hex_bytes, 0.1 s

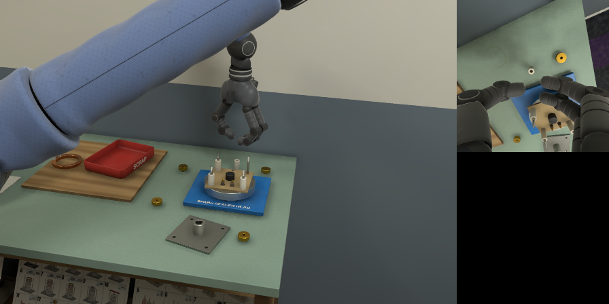R 44 521 1177, 0 100 1, 80 0 -60, 23, tips 0 -24 158, 15 22 160, -15 22 160. Base. Camera 620, 2 43 90, 100 -4 0

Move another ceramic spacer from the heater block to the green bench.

70A8647C17F68018EED89800800800800800800800800800800800800
